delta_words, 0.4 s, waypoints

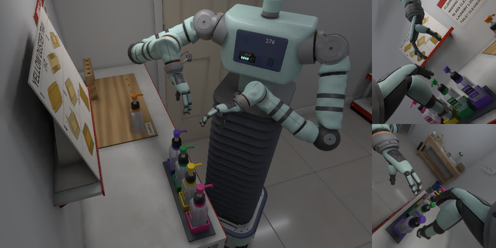R -4 569 769, -2 100 -1, 40 0 -92, 70, tips 13 -2 104, 18 80 105, 3 80 105. L 105 653 757, -48 83 -28, 75 55 37, 81, tips 13 10 103, 18 -89 104, 4 -90 105. Base. Camera 879, 1 65 76, 100 -1 0

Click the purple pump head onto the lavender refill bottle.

done
